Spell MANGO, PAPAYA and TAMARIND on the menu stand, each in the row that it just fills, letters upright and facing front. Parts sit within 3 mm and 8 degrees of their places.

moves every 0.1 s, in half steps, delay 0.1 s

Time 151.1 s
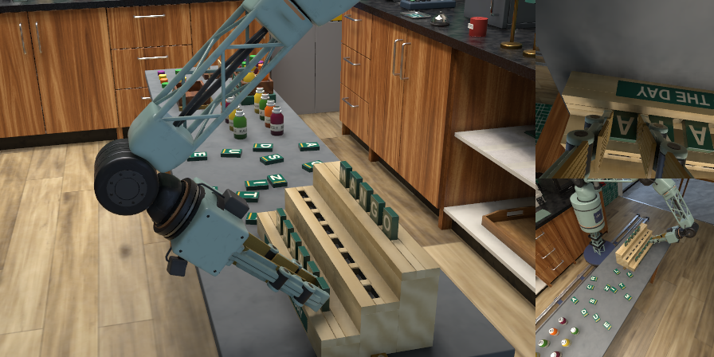C523 R515642471574565518477500597034e543514478

hold
R497500500
R491498498
R478490496
R459478495502500501500
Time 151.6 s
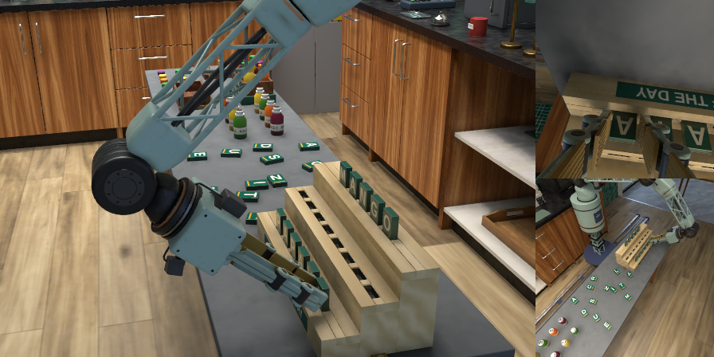C523 R513641471574565518477500597040e542516478

R450472510502502507500
R455476547501504518500
R466480579501504528500
R474484595501504533500
R477490595501502536500
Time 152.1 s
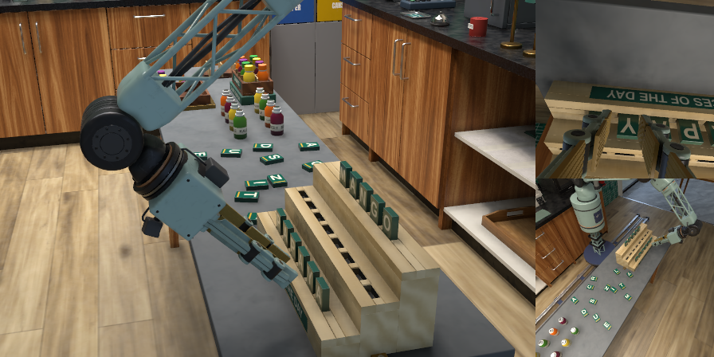C523 R503636482565575517480496598040e543508484

R480490594501502536500
R479488592503502537500
R480490594503500537500
R485488594501500536500
R485490594501500536500
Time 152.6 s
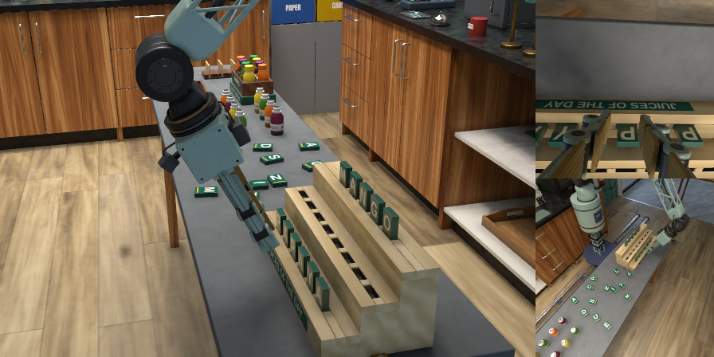C523 R497633510536592515485490598040e552475504

R487492595501500536500
R488492593501500536500
R490494594501502536500
R490496594499502534500
R490498594499502534500
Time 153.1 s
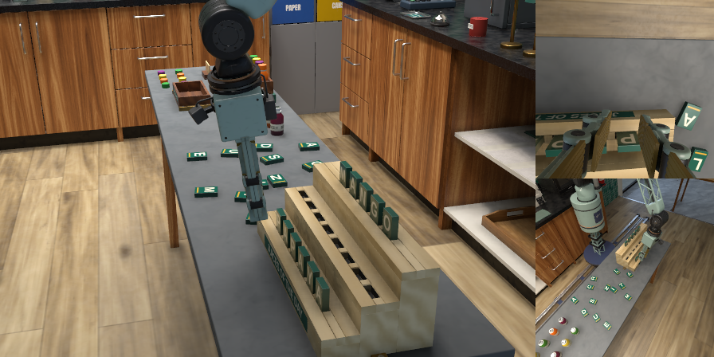C523 R493632536506599514491487599040e563457521

R491500596498502536500
R495504594497502535500
R496508596498504533500
R496514596496506532500
R497518595496504532500
